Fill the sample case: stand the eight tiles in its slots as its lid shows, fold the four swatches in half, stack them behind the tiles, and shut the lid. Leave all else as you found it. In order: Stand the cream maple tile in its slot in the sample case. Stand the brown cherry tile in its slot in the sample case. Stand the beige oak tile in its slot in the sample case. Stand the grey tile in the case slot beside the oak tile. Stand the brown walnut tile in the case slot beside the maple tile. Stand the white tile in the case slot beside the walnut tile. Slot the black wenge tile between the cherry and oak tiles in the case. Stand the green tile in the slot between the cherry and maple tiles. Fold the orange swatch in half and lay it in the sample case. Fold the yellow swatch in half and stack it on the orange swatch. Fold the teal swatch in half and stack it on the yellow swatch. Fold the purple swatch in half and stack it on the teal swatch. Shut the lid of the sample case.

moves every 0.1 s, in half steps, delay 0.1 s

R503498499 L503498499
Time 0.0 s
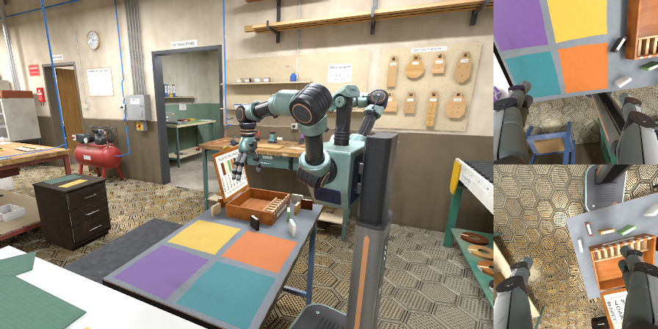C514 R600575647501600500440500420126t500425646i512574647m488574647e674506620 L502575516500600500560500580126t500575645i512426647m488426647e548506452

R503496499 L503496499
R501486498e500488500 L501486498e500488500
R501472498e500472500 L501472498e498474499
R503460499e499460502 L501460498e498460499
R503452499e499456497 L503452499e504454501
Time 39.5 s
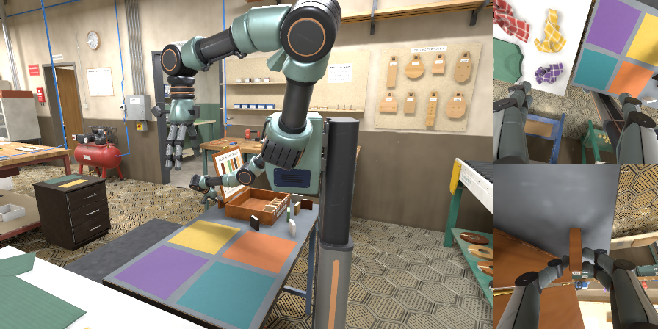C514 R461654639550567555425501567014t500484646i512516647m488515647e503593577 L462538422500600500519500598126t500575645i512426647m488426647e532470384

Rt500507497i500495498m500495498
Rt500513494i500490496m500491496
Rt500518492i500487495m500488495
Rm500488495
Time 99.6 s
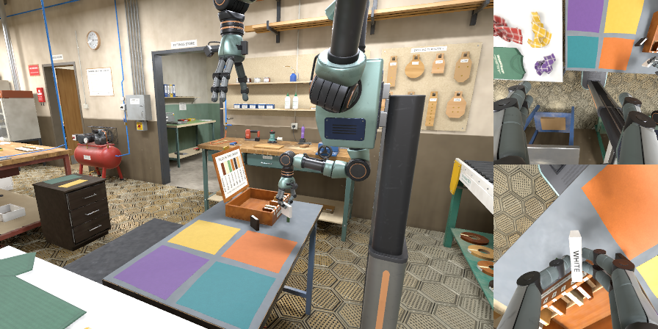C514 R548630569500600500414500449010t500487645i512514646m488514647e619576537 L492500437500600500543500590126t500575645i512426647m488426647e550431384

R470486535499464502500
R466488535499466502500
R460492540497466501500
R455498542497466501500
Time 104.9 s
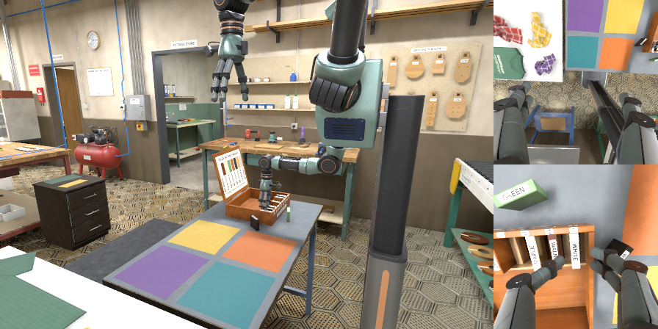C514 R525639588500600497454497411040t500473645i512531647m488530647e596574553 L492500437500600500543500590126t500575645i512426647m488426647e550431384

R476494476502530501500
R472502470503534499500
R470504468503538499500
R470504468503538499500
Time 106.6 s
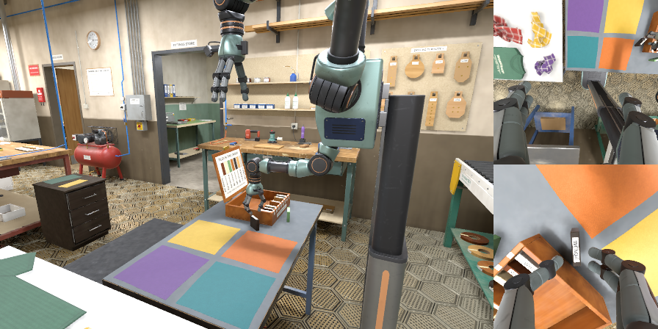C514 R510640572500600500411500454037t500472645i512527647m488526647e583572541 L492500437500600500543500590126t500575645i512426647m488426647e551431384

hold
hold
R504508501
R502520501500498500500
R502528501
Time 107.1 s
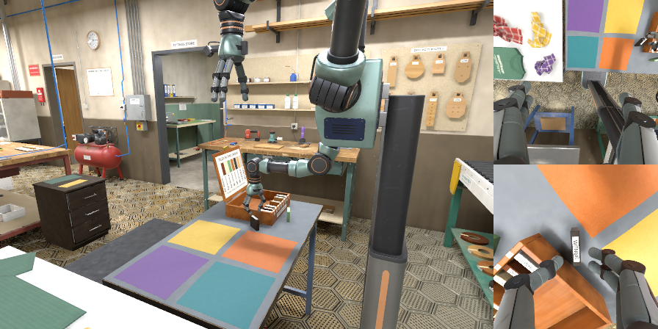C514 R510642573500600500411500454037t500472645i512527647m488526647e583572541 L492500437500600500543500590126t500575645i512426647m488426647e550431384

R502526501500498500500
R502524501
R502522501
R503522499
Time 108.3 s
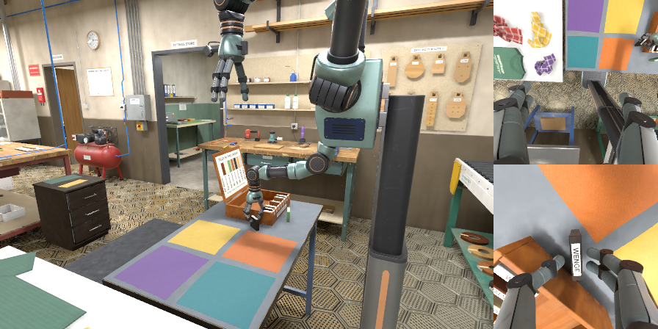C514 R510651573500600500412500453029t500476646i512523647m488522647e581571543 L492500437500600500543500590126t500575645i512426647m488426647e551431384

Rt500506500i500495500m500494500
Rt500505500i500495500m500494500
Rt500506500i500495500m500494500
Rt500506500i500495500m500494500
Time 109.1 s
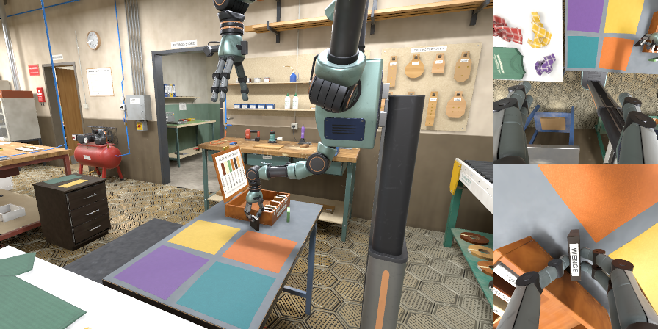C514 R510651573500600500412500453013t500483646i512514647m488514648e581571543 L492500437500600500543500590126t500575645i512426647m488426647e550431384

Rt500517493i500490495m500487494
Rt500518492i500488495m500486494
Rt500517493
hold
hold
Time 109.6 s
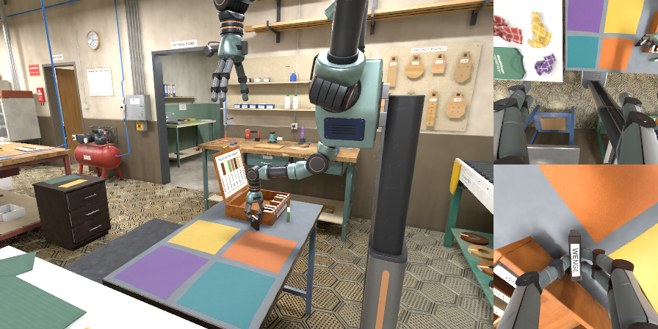C514 R510651573500600500412500453010t500486645i512514646m488513647e581571543 L492500437500600500543500590126t500575645i512426647m488426647e551431384

R502484501
R502468501
R502456501
R502452501500498500500
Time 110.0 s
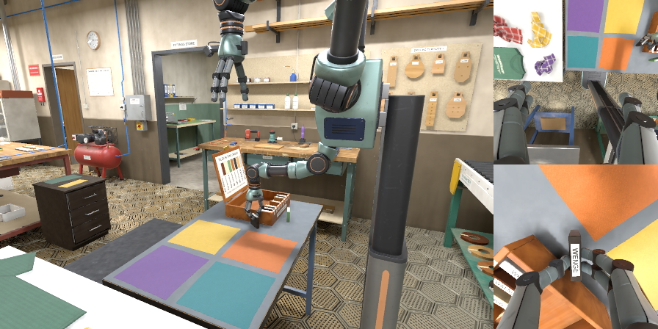C514 R510646573500600500412500453010t500486645i512514646m488513647e582572542 L492500437500600500543500590126t500575645i512426647m488426647e551431384

R502446501500494500500
R503442503500492500500
R507442511500488500500
R512446521500486500500
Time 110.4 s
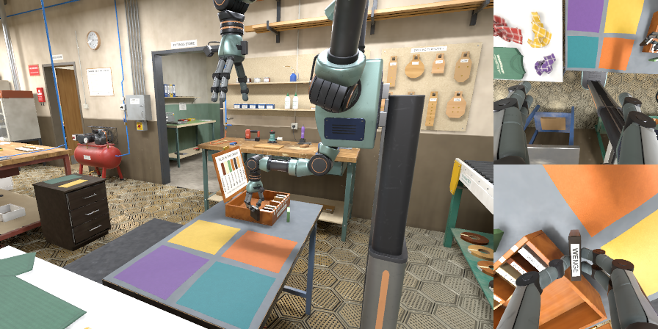C514 R511635573500600500415500448010t500486645i512514646m488513647e583572541 L492500437500600500543500590126t500575645i512426647m488426647e550431384

R523454534500480500500
R532466546500478500500
R537480556500478500500
R539488563500480500500
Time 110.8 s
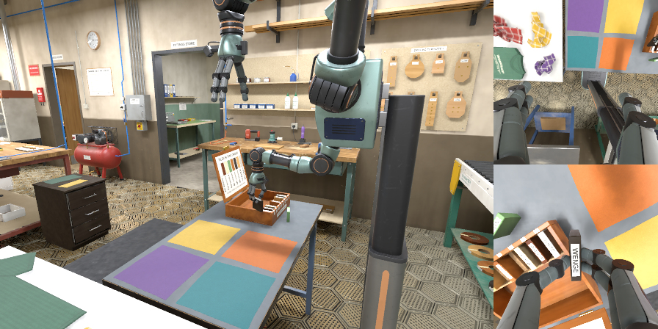C514 R516627582499600500423500436010t500486645i512514646m488513647e588573548 L492500437500600500543500590126t500575645i512426647m488426647e550431384

R542496566501482498500
R542498566500484500500
R542500566500484500500
R540500565500484500500
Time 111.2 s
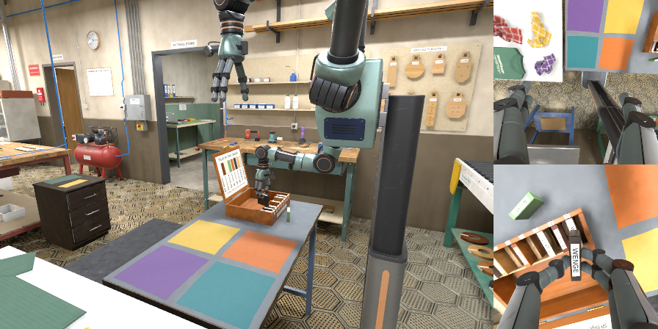C514 R524627596500600500432500427010t500486645i512514646m488513647e595572560 L492500437500600500543500590126t500575645i512426647m488426647e550431383

R540500565500484500500
R540500565500486500500
R540500565500486500500
R540500565500484500500
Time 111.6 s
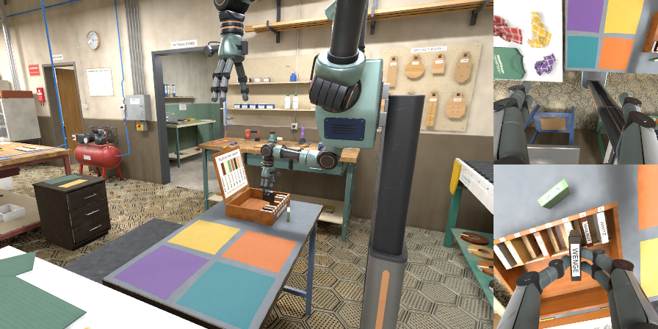C514 R532628609500600500440500420010t500486645i512514646m488513647e601569571 L492500437500600500543500590126t500575645i512426647m488426647e550431383

R542500566502484501500
R540500565502484501500
R540500565501486503500
R537500560499486502500
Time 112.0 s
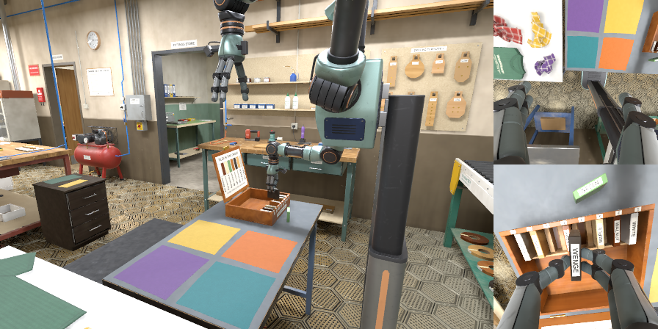C514 R539628623499600501449500414010t500486645i512514646m488513647e607565580 L492500437500600500543500590126t500575645i512426647m488426647e550431383

R532508550500488500500
R524516537500490500500
R513524519
R506530506502498501500
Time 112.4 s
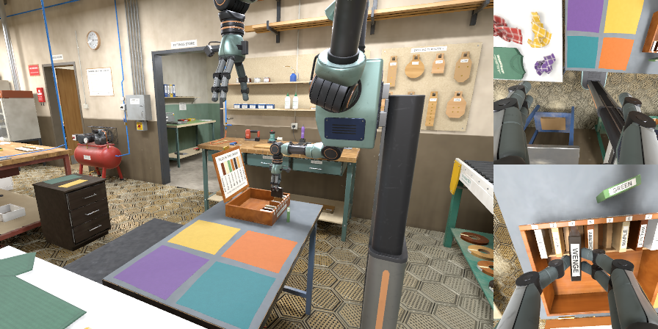C514 R544631631499600500455500411010t500486645i512514646m488513647e608562584 L492500438500600500543500590126t500575645i512426647m488426647e550431384

R502534501
R503532499
R503520499
hold
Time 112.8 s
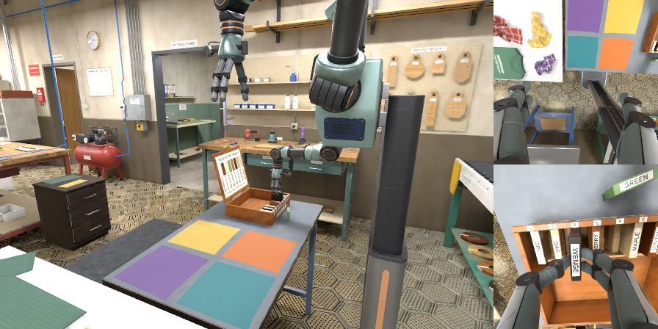C514 R545638631499600501455500411010t500486645i512514646m488513647e606563583 L492500437500600500543500590126t500575645i512426647m488426647e550431384

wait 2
R501498498
hold
R503498497498498499500
R506500494497492501500
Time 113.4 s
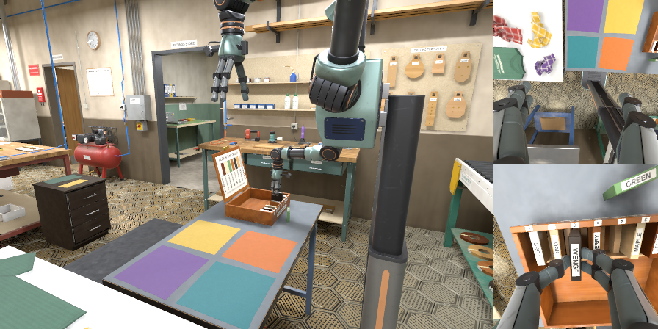C514 R545638631499600500456500410010t500486645i512514646m488513647e606563583 L492500437500600500543500590126t500575645i512426647m488426647e550431384

R506502494497492501500
R506504495
R503506497
R501508496
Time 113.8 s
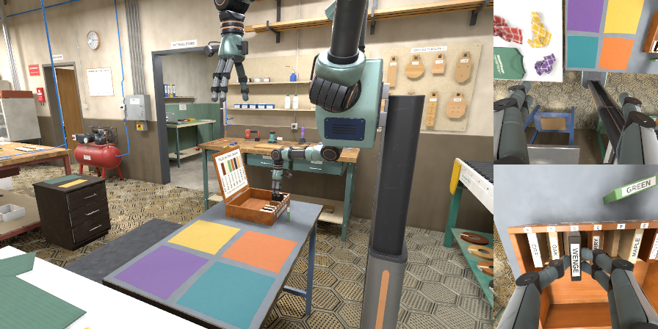C514 R545639630499600499459499409010t500486645i512514646m488513647e607563582 L492500437500600500543500590126t500575645i512426647m488426647e550431384

R501510498
R503512499
R503514499
R501514498
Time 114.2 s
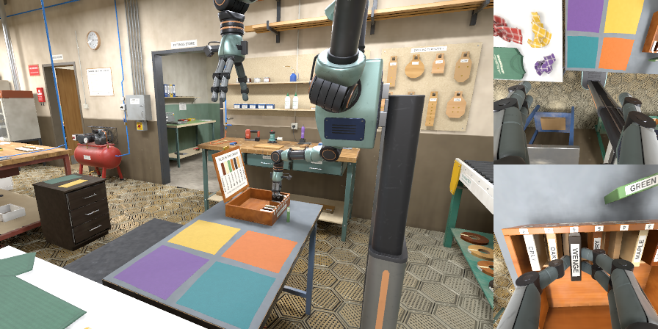C514 R545642630499600499459499409010t500486645i512514646m488513647e606564582 L492500437500600500543500590126t500575645i512426647m488426647e550431384

R503514499
R503516499
R503516499
R503518499
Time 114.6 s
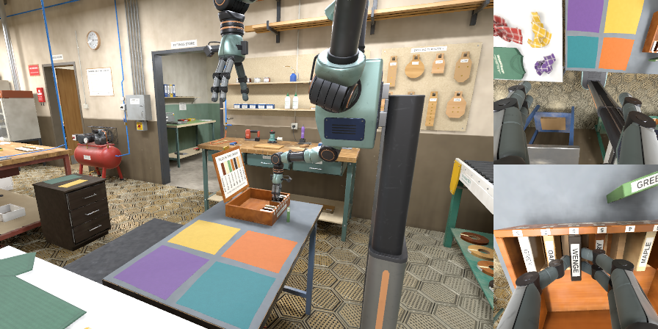C514 R545646630499600499459499409010t500486645i512514646m488513647e604564581 L492500437500600500543500590126t500575645i512426647m488426647e551431384

R503516499
R503512499
R503506499
hold
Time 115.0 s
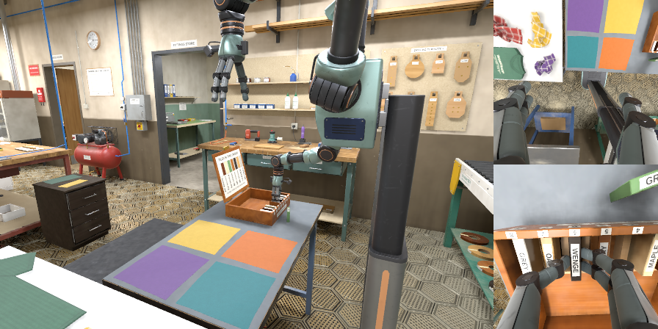C514 R545648630499600499459499409010t500486645i512513646m488513647e603564581 L492500437500600500543500590126t500575645i512426647m488426647e550431384

R501504496
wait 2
Rt500508497i500494498m500493498
Rt500501500i500501500m500500501
Rt500499500i500502500m500502500
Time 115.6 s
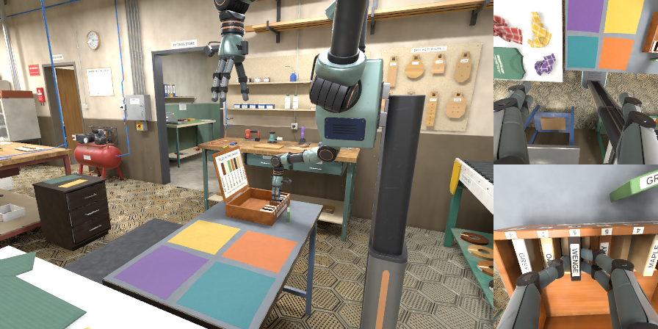C514 R545648630499600499459498409012t500484646i512513646m488513647e602564581 L492500437500600500543500590126t500575645i512426647m488426647e550431384

Rt500498500i500503500m500503500
Rt500497499i500505500m500504499
Rm500505500
Rt500498499i500506500m500506500
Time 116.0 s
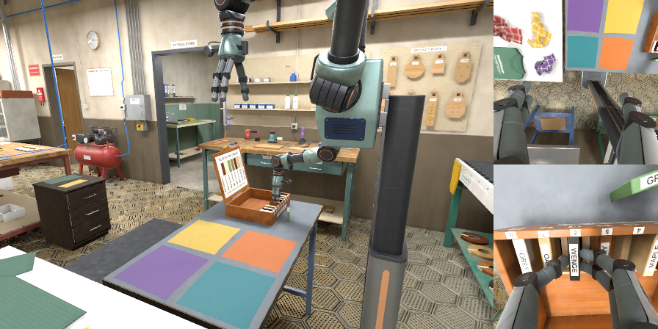C514 R545648631499600499459498409016t500481645i512515645m488514646e602564581 L492500437500600500543500590126t500575645i512426647m488426647e550431384

Rt500498500i500506501m500506501
Rt500498500i500506501m500506501
Ri500506502
Ri500506502m500506502
Ri500507502m500506502
Rt500497501m500507502
Ri500507502
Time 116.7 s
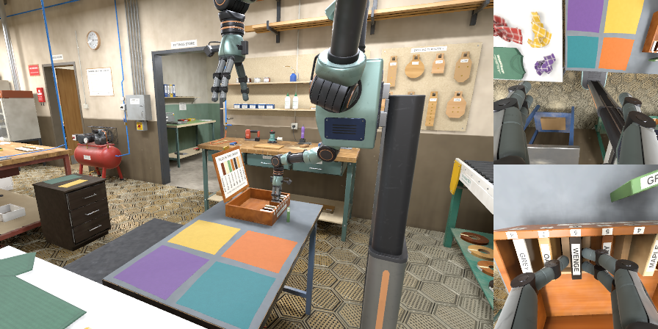C514 R546648631499600499459499409018t500481645i512517646m488517646e602564581 L492500437500600500543500590126t500575645i512426647m488426647e550431384

hold
R500498494
R500486494t500496502m500507502
R500474494t500487502i500516502m500517501
R501464496t500491500i500516501m500516500
R504462495502504501500t500495499i500511500m500514499
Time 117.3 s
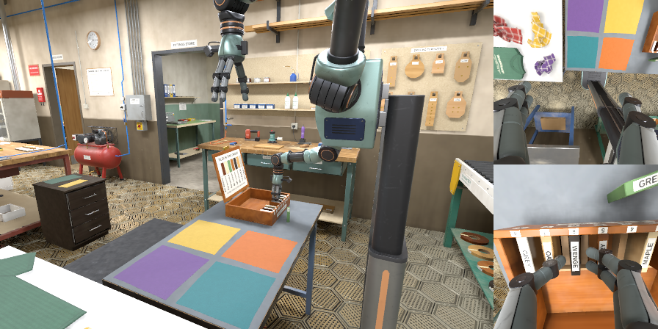C514 R545644630499600499459499409040t500472646i512529648m488529648e605564581 L492500438500600500543500590126t500575645i512426647m488426647e550431384

R505466491500508500500t500500499i500502499m500504499
R507474483500516500500i500495499m500495499
R507480479500522500500t500501500i500494499m500492499
R510488474500528500500i500495500
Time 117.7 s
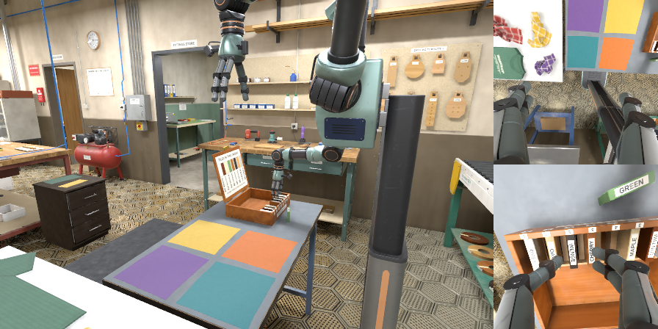C514 R546638627499600500450499413041t500472645i512530647m488530647e610564581 L492500437500600500543500590126t500575645i512426647m488426647e550431384

R512494470500534500500i500497500
R513498466499536497500m500498500
R511498466499536497500
R510498468500534500500
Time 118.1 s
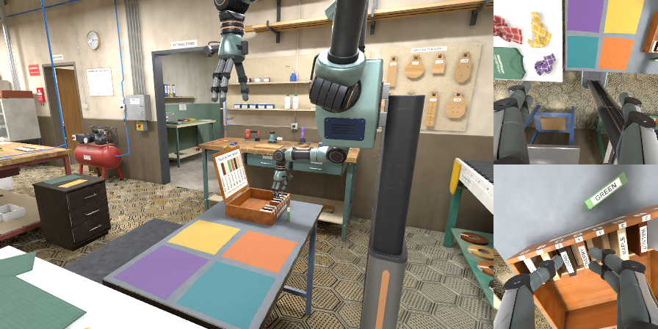C514 R548638621500600500430500428037t500472645i512527647m488527646e614565578 L492500437500600500543500590126t500575645i512426647m488426647e550431384

R512500468500534500500
R513500466500536500500
R513498466500536500500
R512498468500534500500
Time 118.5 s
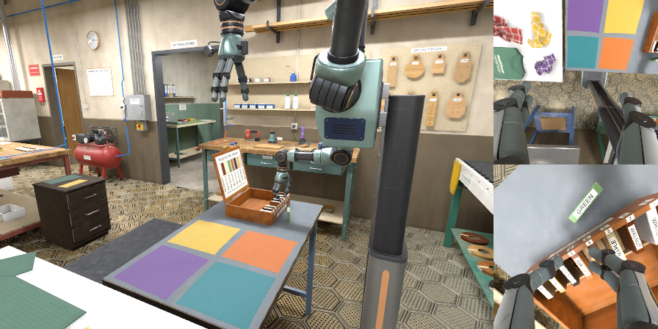C514 R551638614499600500415500448037t500472645i512527647m488526646e619567575 L492500437500600500543500590126t500575645i512426647m488426647e550431384

R512498468500536500500
R512500468498536499500
R512500468498534499500
R514502469500534500500
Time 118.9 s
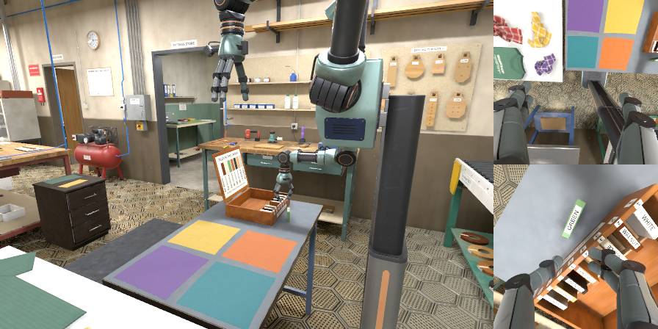C514 R553638608500600500404500471037t500472645i512527647m488526646e623568572 L492500437500600500543500590126t500575645i512426647m488426647e550431384

R514504471500534500500
R514506471500536500500
R515506471500536500500
R515506471500536500500
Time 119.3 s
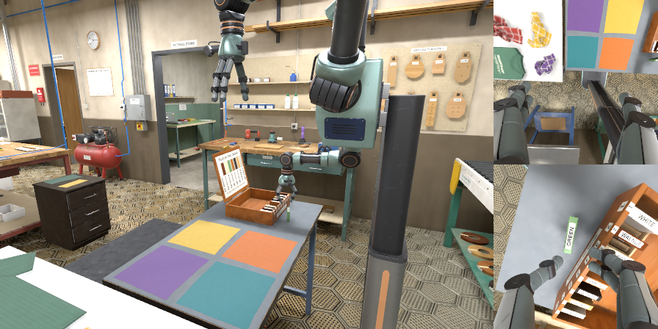C514 R555639602500600500400500496037t500472645i512527647m488526646e626568568 L492500437500600500543500590126t500575645i512426647m488426647e550431384

R515506471500536500500
R512506476500528500500
hold
hold
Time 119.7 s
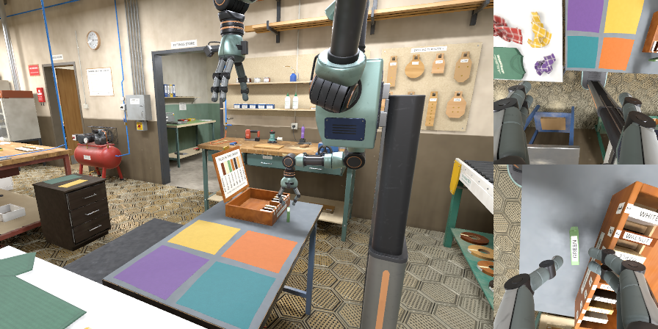C514 R558640598500600500401500515037t500472645i512527647m488526646e629569565 L492500437500600500543500590126t500575645i512426647m488426647e550431384

R502498501
hold
R502504501
R503516499
R503524499
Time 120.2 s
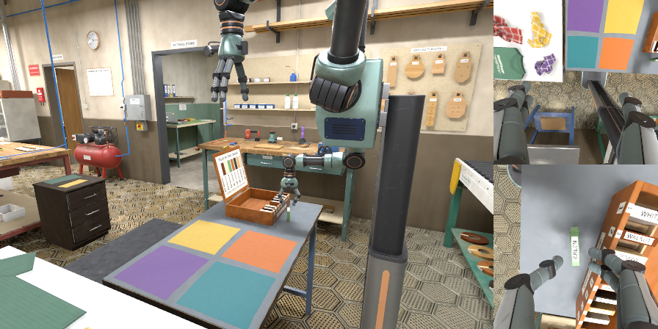C514 R558642598500600500401500514037t500472645i512527647m488526646e628569565 L492500437500600500543500590126t500575645i512426647m488426647e550431384

R503526499500498500500
R500524500
R501524498
R502524501
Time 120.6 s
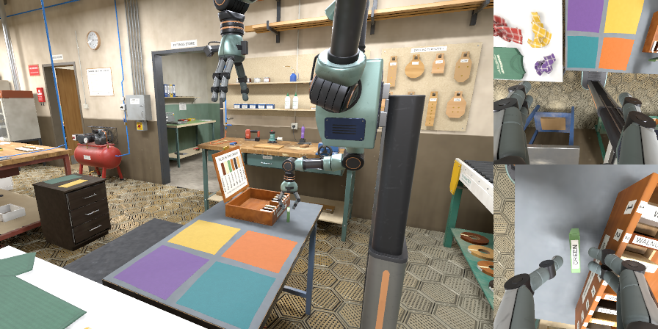C514 R558647598500600500401500514037t500472645i512527647m488525646e626570563 L492500437500600500543500590126t500575645i512426647m488426647e550431384

R502522501
R500518500m500502501
Rm500504501
Rm500505501
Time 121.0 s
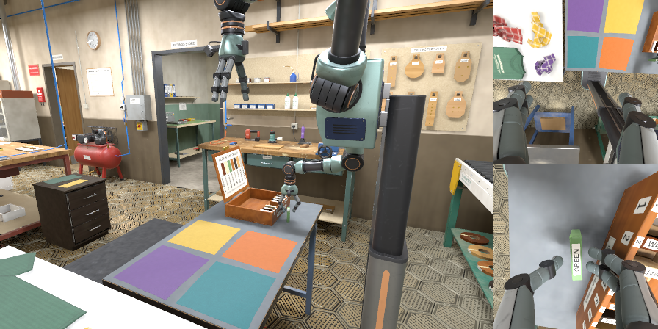C514 R558651598500600500401500514035t500472645i512527647m488523646e625571562 L493500437500600500543500590126t500575645i512426647m488426647e550431384

Rm500506501
Rt500504500i500496500m500498501
Rt500505500i500495500m500496501
Rt500505500i500495500m500496500
Rt500505500i500495500m500494500
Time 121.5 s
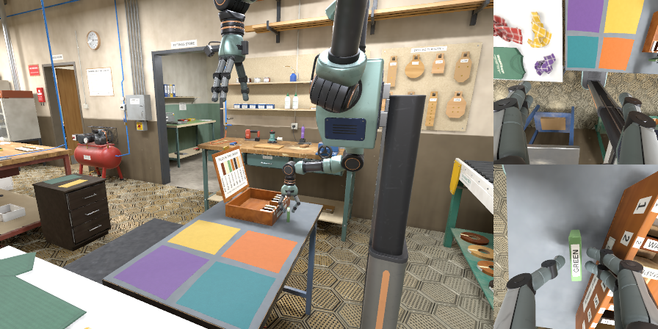C514 R558651598500600500401500514027t500477645i512523647m488520647e625571562 L492500437500600500543500590126t500575645i512426647m488426647e550431384

Rt500505500i500495500m500494500
Rt500505500i500495500m500495500
Rt500505500i500495500m500494500
Rt500505500i500495500m500494500
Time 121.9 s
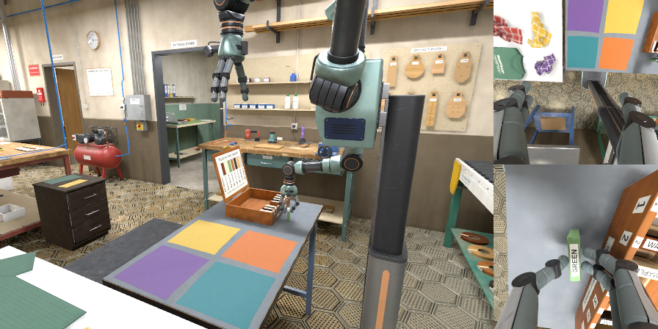C514 R557651598500600500401500514016t500482645i512517647m488514647e625571562 L492500437500600500543500590126t500575645i512426647m488426647e550431384

Rt500505500i500495500m500497500
Rt500499500i500495500m500500499
Ri500497500
Rt500507497i500496498m500492497
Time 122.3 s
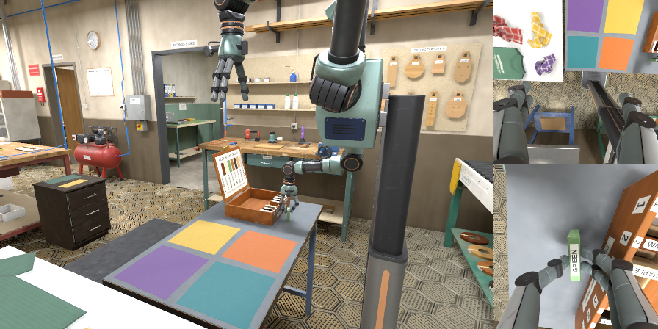C514 R557651598500600500401500514014t500482646i512513647m488514647e625571562 L492500437500600500543500590126t500575645i512426647m488426647e550431384

Rt500515494i500492496m500488496
Rt500519492i500489495m500485495
hold
Rt500517493
